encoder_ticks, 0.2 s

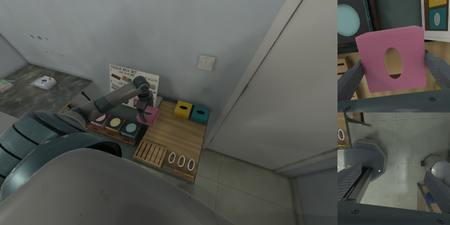R joints 105 69 -70 139 -60 107 -104, 351 -329 551, 0 0 -100, 0 -100 0, 128. L joints 12 49 -20 109 50 -99 129, 473 417 131, 0 0 -100, 98 19 0, 114. Torso joints 922. Base. Camera 117 38 837, 50 30 -81, 52 -86 0
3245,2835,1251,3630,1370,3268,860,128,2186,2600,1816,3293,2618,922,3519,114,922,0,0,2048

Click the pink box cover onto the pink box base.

3244,2835,1250,3630,1369,3268,860,128,2080,2685,1894,3306,2671,985,3478,100,922,0,0,2048
